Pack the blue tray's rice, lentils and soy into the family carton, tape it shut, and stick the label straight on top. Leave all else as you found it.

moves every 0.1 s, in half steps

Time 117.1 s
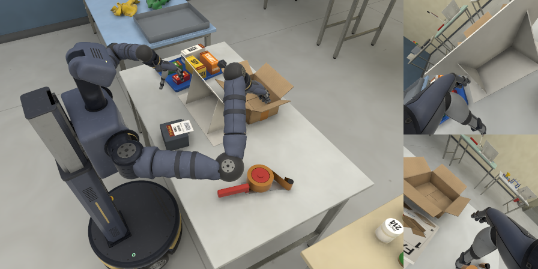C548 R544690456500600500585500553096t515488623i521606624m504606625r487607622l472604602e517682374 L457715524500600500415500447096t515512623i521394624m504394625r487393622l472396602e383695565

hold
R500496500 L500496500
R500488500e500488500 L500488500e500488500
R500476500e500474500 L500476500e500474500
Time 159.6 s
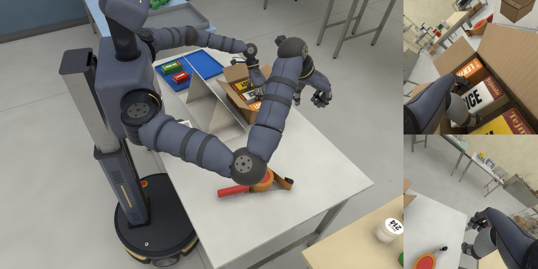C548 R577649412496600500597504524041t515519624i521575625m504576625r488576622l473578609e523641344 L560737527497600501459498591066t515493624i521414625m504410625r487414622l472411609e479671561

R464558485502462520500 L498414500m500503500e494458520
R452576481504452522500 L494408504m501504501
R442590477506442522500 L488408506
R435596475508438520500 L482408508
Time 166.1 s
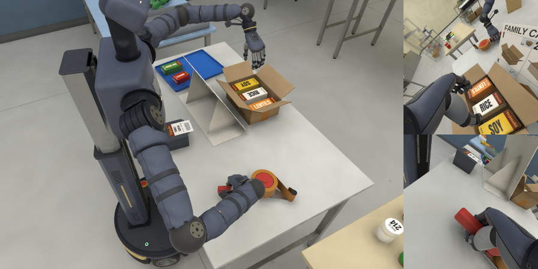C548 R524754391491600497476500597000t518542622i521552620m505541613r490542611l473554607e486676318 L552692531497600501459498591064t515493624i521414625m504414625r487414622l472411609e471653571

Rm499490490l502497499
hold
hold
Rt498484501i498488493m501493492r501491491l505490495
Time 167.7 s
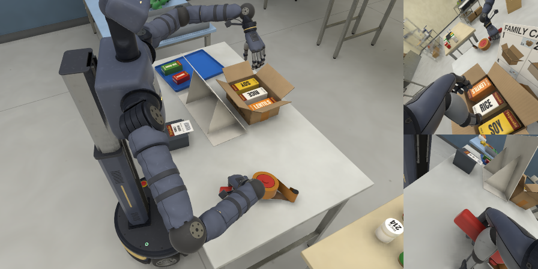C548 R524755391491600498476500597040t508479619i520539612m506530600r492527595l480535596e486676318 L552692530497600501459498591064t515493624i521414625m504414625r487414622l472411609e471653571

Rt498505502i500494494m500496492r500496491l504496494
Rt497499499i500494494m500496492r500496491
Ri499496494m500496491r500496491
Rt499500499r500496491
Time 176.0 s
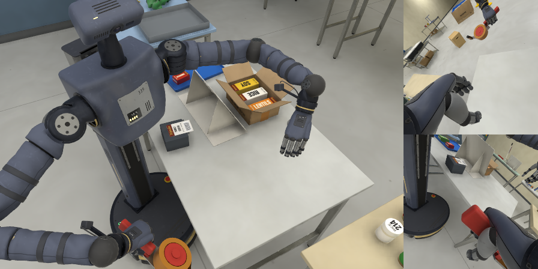C548 R443726334493600505560500580006t497511623i520533574m505530576r492523575l482529588e358663316 L570693407498600509539492592055t515488624i521418625m504417626r487420622l472418609e549652492

L522520588522470500500t500496500i500505500m500505500r500505500l500503500
L528522601526466497500t500496500m500505500r500505500l500504500
L530524605528466497500t499499500i500504500m500505500l500504500
L532524605528466499500t500493499i500504499m500501499
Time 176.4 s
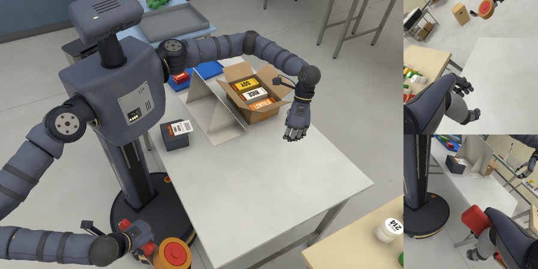C548 R443726334493600505560500580006t497511623i520533574m505530576r492523575l482529588e358663316 L577699430495596528514473595043t515482624i521425625m504423625r487424622l472423609e545651504

L532526605528466499500t501481496i500510498m500504499
L530528607530464497500t500497500i500503500m500501500e483488538
L528530607530464497500t500506501i500497501m500501501
L524534608530464497500i500495501
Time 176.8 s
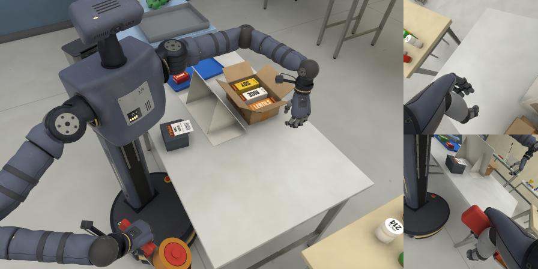C548 R443726334493600505560500580006t497511623i520533574m505530576r492523575l482529588e358663316 L583705454486588545489453588036t515477624i521427625m504425625r487425622l472423609e541649513

L518540606532464499500
L510540594530466499500
L502538578524470498500
L493532558516480498500
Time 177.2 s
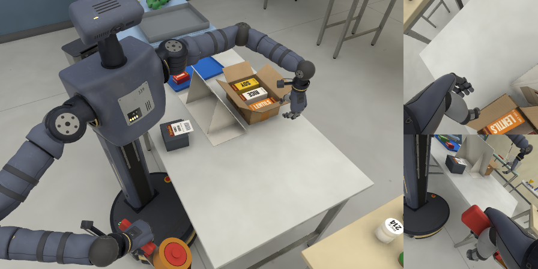C548 R443726334493600505560500580006t497511623i520533574m505530576r492523575l482529588e358663316 L584713473473578557468437571040t515480624i521426625m504425625r487425622l472423609e537650519

L489526540
L492516522502498500500
hold
hold
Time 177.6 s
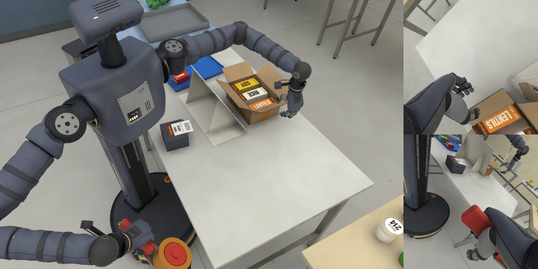C548 R443726334493600505560500580006t497511623i520533574m505530576r492523575l482529588e358663316 L583716477472577558467436569040t515480624i521426625m504425625r487425622l472423609e535650522

hold
hold
L492508512t500496500i500504500m500505500r500505500l500503500
L488518524t500495500i500505500l500504500
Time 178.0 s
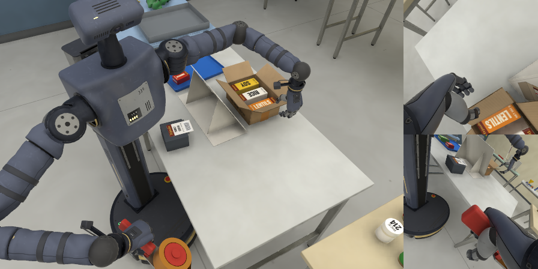C548 R443726334493600505560500580006t497511623i520533574m505530576r492523575l482529588e358663316 L582717479472577558467436569036t515478624i521428625m504428626r487427622l472425609e535649522

L487522532i500505500m500505500r500505500l500504500
L485524532t500496500i500505500m500505500r500505500l500504500
L485522530t500497500i500505500m500505500r500505500l500505500
L489518526t500497500i500505500m500505500r500506500l500505500
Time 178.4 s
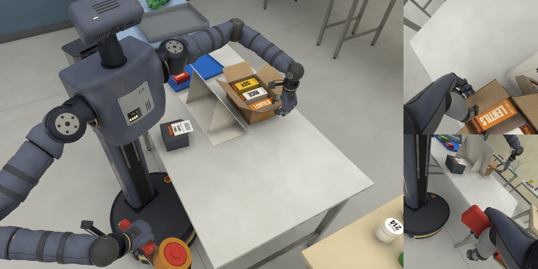C548 R443726334493600505560500580006t497511623i520533574m505530576r492523575l482529588e358663316 L579722486472577558467436569025t516474624i521434625m504434626r487434622l472431609e531649527

L494510514t499497500i500505500m500505500r500506500l500505500
Lt499496500i500505500m500505500r500506500l500506500
Lt500496500i500505500m500506500r500506500l500506500
Lt500496500i500505500m500506500r500506500l500506500
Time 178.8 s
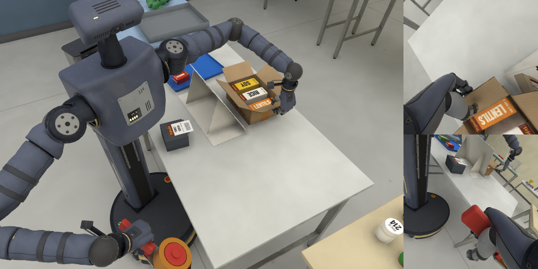C548 R443726334493600505560500580006t497511623i520533574m505530576r492523575l482529588e358663316 L578723487472577558467436569014t515469624i521441626m504441626r487441622l472438610e530648528

Lt500496500i500505500m500506500r500506500l500506500
Lt500496500i500506500m500506500r500506500l500506500
Lt500496500i500506500m500506500r500505499l500506500
Lt500496500i500505499l500505500
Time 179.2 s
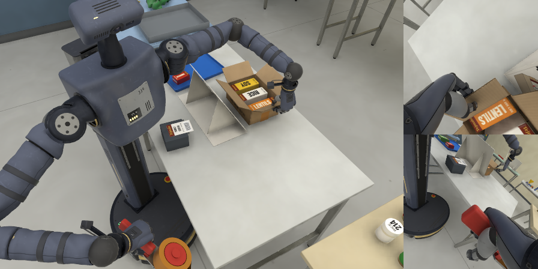C548 R443726334493600505560500580006t497511623i520533574m505530576r492523575l482529588e358663316 L578723487472577558467436569003t515465624i521447626m504448626r487448622l472445610e530649528

Lt500495500r500501500
L498500502t501493498i500504499m500502499r501501500l500505500
Lt502480492i499510496m500505496r501503499l501502499
L502500498t504469484i498516492m500509494r501505498l502504499
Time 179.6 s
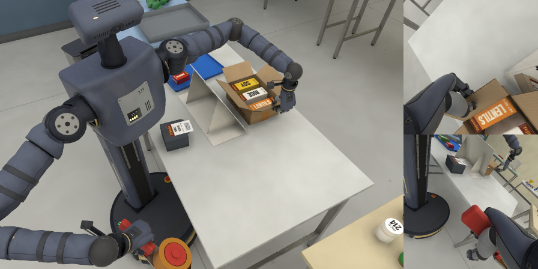C548 R443726334493600505560500580006t497511623i520533574m505530576r492523575l482529588e358663316 L578723487472577558467436569000t515464624i521450625m504449625r488449622l472447610e530648528

L512500478t504467483i498516492
L523500452t504467483i497517492m501509496l501503499
R500498498 L535498427i496516492l501503499
L540496415r501504498e545516435
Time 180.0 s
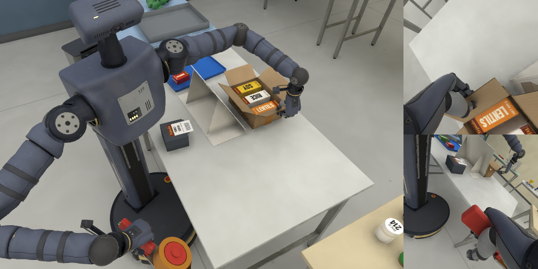C548 R443726334493600505560500580006t497511623i520533574m505530576r492523575l482529588e358663316 L583723477472576558468435569000t515463624i521451625m504450625r488449622l472447610e535651521

L540494413e545512429
L540496415e541508427
L538496417e536510425
L540494417r500504498l502504498
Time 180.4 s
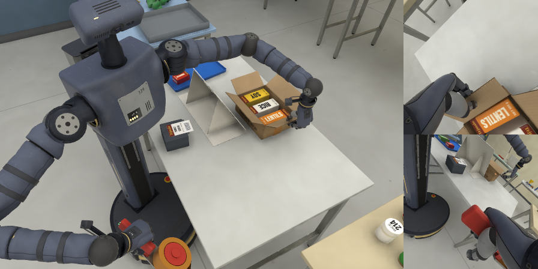C548 R443726334493600505560500580006t497511623i520533574m505530576r492523575l482529588e358664316 L591723460471576558468435569000t515463624i520450625m504450625r488449621l472448610e544654506

L540496417500498498500
L538496417
L528494413498504496500
R500498500 L514494412498508496500
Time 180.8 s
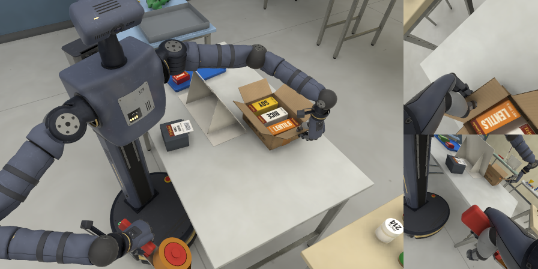C548 R443726334493600505560500580006t497511623i520533574m505530576r492523575l482529588e358664316 L598723443472576559469435569000t515463624i520451625m504450625r488450621l472448610e549656487

L494496412500514496500
L476496412500520496500
L468496413498522498500
L466496413498522498500
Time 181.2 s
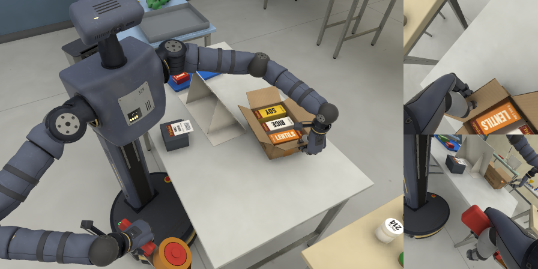C548 R443726334493600505560500580006t497511623i520533574m505530576r492523575l482529588e358664316 L594723426481576562479435573000t515463624i520451625m504450625r487449621l472448610e551658475

L462496413498524498500e499496452
L456496415498524498500e499496452
L450496419498522498500e497496458
L446496423498522498500
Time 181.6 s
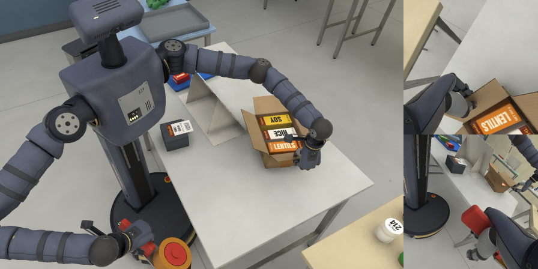C548 R443726334493600505560500580006t497511623i520533574m505530576r492523575l482529588e358663316 L585723410493576564493435576000t515463624i520451625m504450625r487449621l472448610e550658465

L444496425498522498500
L444496427498522498500
L451496433498520498500l503504499
L461496445498514498500
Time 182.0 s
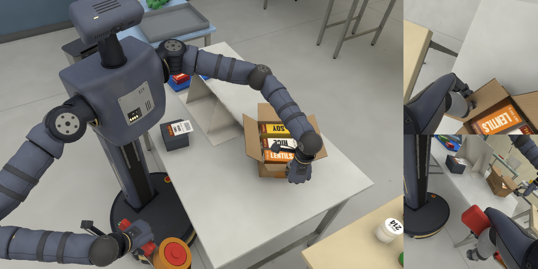C548 R443726334493600505560500580006t497511623i520533574m505530576r492523575l482529588e358663316 L575723396503576565505435576000t515463624i520451625m504450625r487449621l472448610e549658456

L475496466498508498500
hold
hold
hold
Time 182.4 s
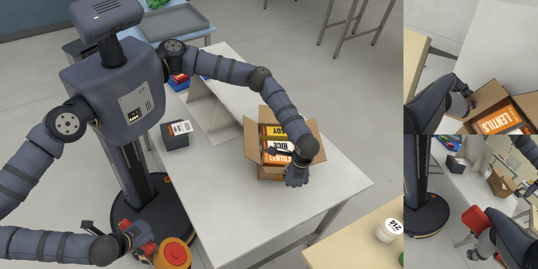C548 R443726334493600505560500580006t497511623i520533574m505530576r492523575l482529588e358663316 L574723394505576564506436576000t515463624i520451625m504450625r487449621l472448610e548659454

L476496478500506500500
L451498461500514500500
L435496447498520498500
L429496443498522498500e489498466
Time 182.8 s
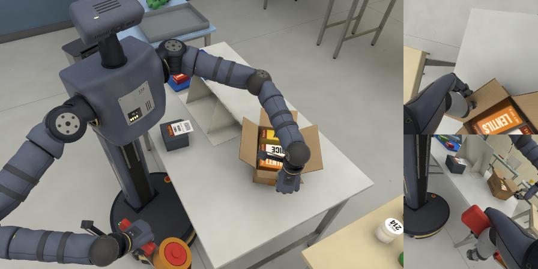C548 R443726334493600505560500580006t497511623i520533574m505530576r492523575l482529588e358663316 L564723387512576564515435575000t515463624i520451625m504450625r487449621l472448610e547659450

L425494442498522498500e487496460
L423494444498522500500e485498458
L421496450498522500500e485502460
L417496454498522500500e485500462
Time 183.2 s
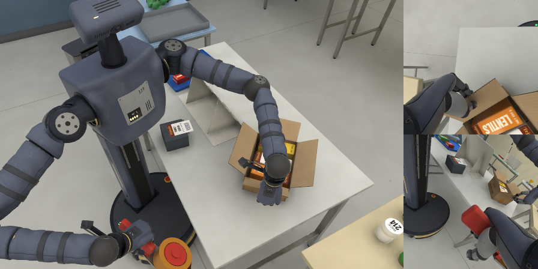C548 R443726334493600505560500580006t497511623i520533574m505530576r492523575l482529588e358663316 L549723376523576561528435571000t515463624i520451625m504450625r487449621l472448610e544659442

L415496458498522500500i499515493m501508496r500503499l502504498
L413496462498522498500
L411496466498524498500
L409496472498524500500i496513494m500507496r501504498
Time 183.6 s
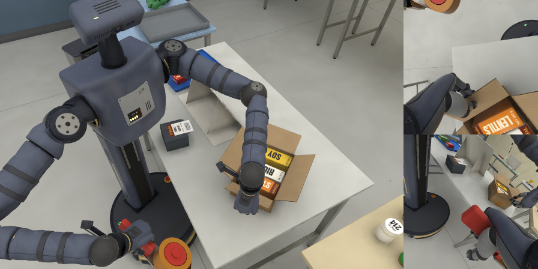C548 R443726334493600505560500580006t497511623i520533574m505530576r492523575l482529588e358664316 L532723369534576555540435565000t516463624i524451625m505450625r487449622l473448610e540660434

L410496486498526500500
L410498504498530500500e492498486
L410498522498532500500
L413496536498534500500
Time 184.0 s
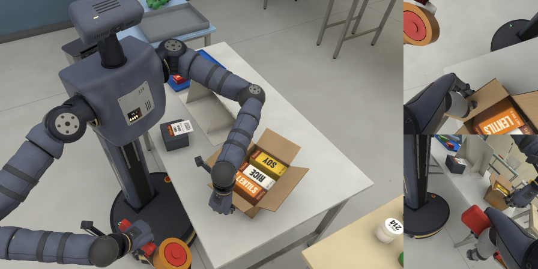C548 R443726334493600505560500580006t497511623i520533574m505530576r492523575l482529588e358663316 L514723371546576546554435554000t516463624i524451625m505450625r487450621l473448610e538660431

L417498546498534502500
L423498552500534502500i495514493
L427498558500534500500
L429500559498534500500e504500506
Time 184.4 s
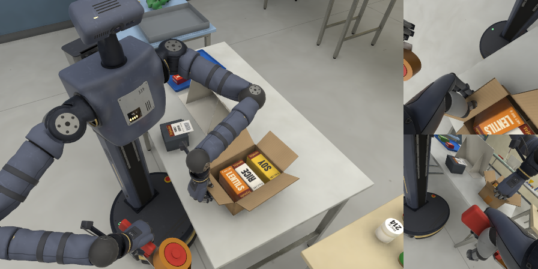C548 R443726334493600505560500580006t497511623i520533574m505530576r492523575l482529588e358663316 L499723381556576532566435538000t515463624i522451625m505450625r487450621l473448610e539662432

L433500565498534500500e502500504
L439498567500532500500e502502504
L451498559500526502500t505467484i497516493e498506502
L463498545500520502500e502500502
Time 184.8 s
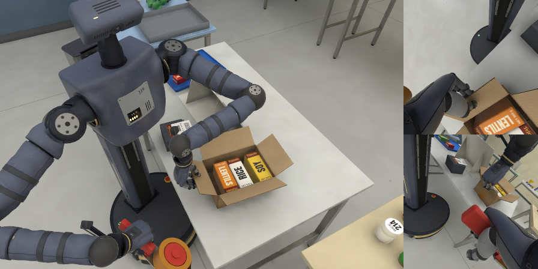C548 R443726334493600505560500580006t497511623i520533574m505530576r492523575l482529588e358663316 L488723393561577519573436522000t515463624i522451625m505450625r487450621l472448610e539662433

L479498526
L490500508498504500500
L496500502
hold
Lt503475490i497512495m500506497r501503499l502503499
Lt501491497i499504498m500502499r500501500l501501500
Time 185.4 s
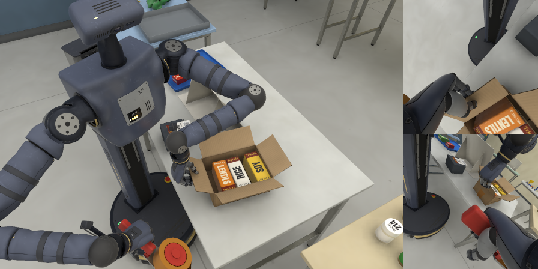C548 R443726334493600505560500580006t497511623i520533574m505530576r492523575l482529588e358663316 L486723395562576517574436519000t516463624i523451625m504450625r487450622l473448609e539662433

Lt500501500i500499500m500499500r500499500l500499500
Lt500502500i500498501m500498500r500498500l500498500
Lt500502500i500497501m500496500r500496500l499496500
L500498500t500503499i500496500m500495500r500495500l500495500
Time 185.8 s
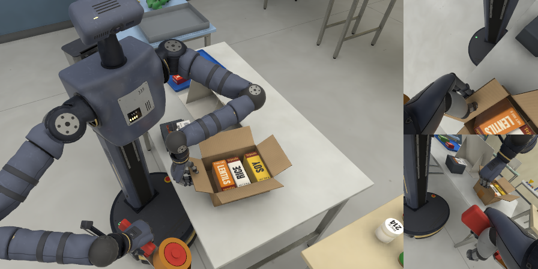C548 R443726334493600505560500580006t497511623i520533574m505530576r492523575l482529588e358663316 L486723395562577516574436520004t515467624i523448626m504448626r487447622l473446610e539662433

Lt500510500i499490499m500489500r500486500l500490500
Lt500515500i500480499m500483500r500483500l499484500
Lt500510500i499482500m500485500l500488500
Lt500503500i499489500r500492500l501492500
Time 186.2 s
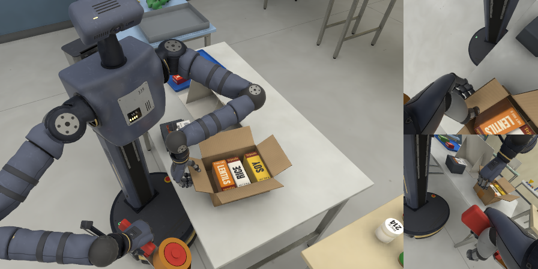C548 R443726334493600505560500580006t497511623i520533574m505530576r492523575l482529588e358663316 L486723395562577516574436520033t515479624i522431625m504431625r487430622l472431610e540662433

Lm500496500l500494499
hold
R500492500 L496498500
R500474500 L478484494
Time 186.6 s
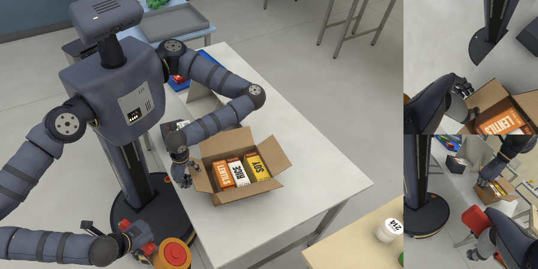C548 R443726334493600505560500580006t497511623i520533574m505530576r492523575l482529588e358663316 L486723395562577516574436520036t515478624i521427625m504428626r487427622l472425609e539662433

R500448502 L458466489
R500420502 L448440485
R500398500 L450420487
R500386500 L470404493
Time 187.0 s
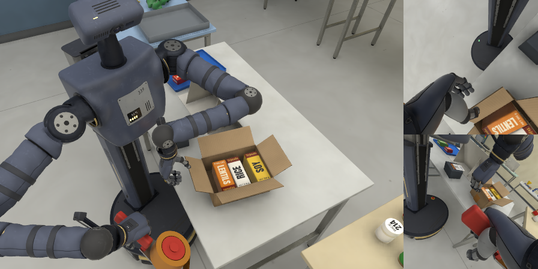C548 R443710334493600505560500580006t497511623i520533574m505530576r492523575l482529588e356659316 L476710392562577516574436520036t515478624i521427625m504427626r487427622l472425609e534657423

R502382502 L490396498
R502382502 L498394502
R502384502 L500398502e496402498
R500388500 L500416500e496398504
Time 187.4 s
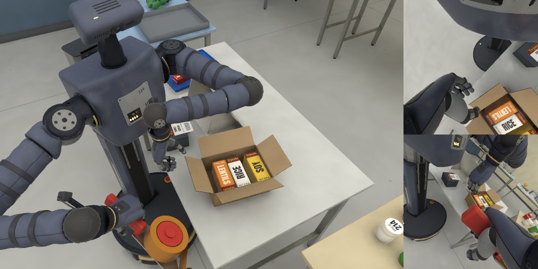C548 R443685334493600505560500580006t497511623i520533574m505530576r492523575l482529588e358655314 L474688392562577516574436520036t515478624i521427625m504427626r487427622l472425609e533641421

R500396500 L498438500e496424508
R500420500 L498466502e498462506
R502444500 Le498486502
R502470502
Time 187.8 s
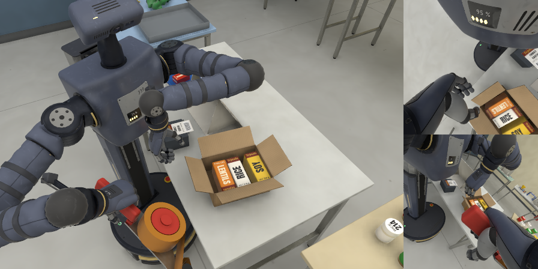C548 R443667334493600505560500580006t497511623i520533574m505530576r492523575l482529588e364654311 L474679392562577516574436520036t515478624i521427625m504427626r487427622l472425609e532630422

hold
L500500500
R498498500
hold
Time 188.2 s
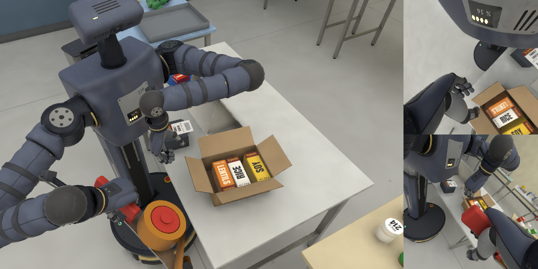C548 R443666334493600505560500580006t497511623i520533574m505530576r492523575l482529588e365654311 L474679392562577516574436520036t515478624i521427625m504427626r487427622l472425609e532630422

B500500502
B500500506
B500500512
B501500518
